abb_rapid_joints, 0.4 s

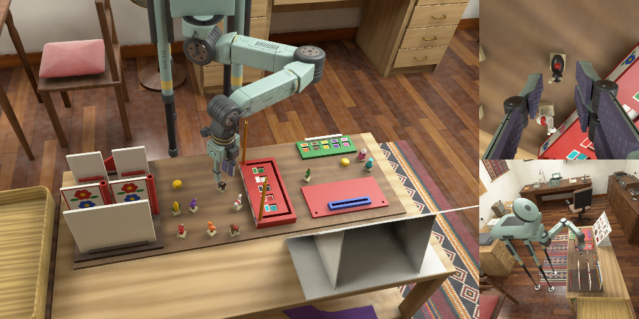R joints -63 94 84 122 83 93 81, 634 16 836, 0 0 -100, -64 77 0, 33. Torso joints 613. Base. Camera 1439 -100 1782, -66 14 -74, 15 99 5
MoveAbsJ [-63.3,94.1,84.2,121.8,83.5,93.0,81.2], vmax, fine, tool0;
g_MoveTo 32.5;
Set_torso [612.7];
Set_base [0.0,0.0,0.0];

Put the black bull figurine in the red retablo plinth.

MoveAbsJ [-63.2,92.4,87.0,122.5,86.7,91.1,82.2], vmax, fine, tool0;
Set_base [0.0,0.1,0.0];
